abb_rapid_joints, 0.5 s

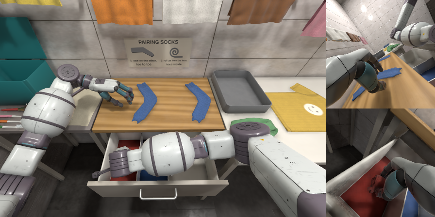R joints 81 13 -102 105 23 -80 88, 486 190 658, -15 -3 -99, 96 26 -15, 26, tips 21 34 153, 30 81 154, 6 81 155. L joints 56 33 -16 86 103 -87 -69, 708 187 901, 0 -50 -86, 0 86 -50, 36, tips 21 -30 154, 30 -86 155, 6 -86 155. Torso joints 453. Base. Head 0 48. Camera 208 0 1408, 67 0 -74, 0 -100 0
T_ROB_R: MoveAbsJ [80.5,13.2,-101.6,105.5,22.6,-80.1,88.1], vmax, fine, tool0;
T_ROB_R: g_MoveTo 26.0;
T_ROB_R: Set_thumb [21.4,34.2,153.2];
T_ROB_R: Set_index [29.8,80.5,154.4];
T_ROB_R: Set_middle [6.0,80.7,154.7];
T_ROB_L: MoveAbsJ [56.4,32.8,-15.6,86.4,102.8,-86.9,-68.7], vmax, fine, tool0;
T_ROB_L: g_MoveTo 36.3;
T_ROB_L: Set_thumb [21.1,-29.5,153.5];
T_ROB_L: Set_index [29.9,-86.2,154.8];
T_ROB_L: Set_middle [5.8,-86.3,154.6];
Set_torso [452.9];
Set_base [0.0,0.0,0.0];
Set_head [0.0,47.9];

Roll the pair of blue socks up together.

T_ROB_R: MoveAbsJ [80.5,13.2,-101.6,105.5,22.6,-80.0,88.1], vmax, fine, tool0;
T_ROB_R: g_MoveTo 72.3;
T_ROB_R: Set_thumb [21.4,11.4,153.4];
T_ROB_R: Set_index [29.8,103.8,154.7];
T_ROB_R: Set_middle [6.0,104.6,154.4];
T_ROB_L: g_MoveTo 36.5;
T_ROB_L: Set_thumb [20.9,-29.7,153.5];
T_ROB_L: Set_index [30.0,-86.1,154.8];
T_ROB_L: Set_middle [5.8,-86.2,154.7];
Set_base [-0.1,0.0,0.0];
Set_head [0.0,47.8];
